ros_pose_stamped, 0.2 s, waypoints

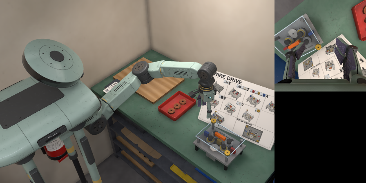R 692 -331 216, 0 0 -100, 44 90 0, 80. Camera -169 -1031 1335, 42 62 -66, 77 -63 -10
pose: {position: {x: 0.6925, y: -0.3311, z: 0.2164}, orientation: {x: 0.225, y: 0.974, z: -0.001, w: 0.002}}
gripper: {position: 0.0800}

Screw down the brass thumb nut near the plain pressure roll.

pose: {position: {x: 0.6724, y: -0.3165, z: 0.2344}, orientation: {x: 0.225, y: 0.974, z: 0.000, w: -0.001}}
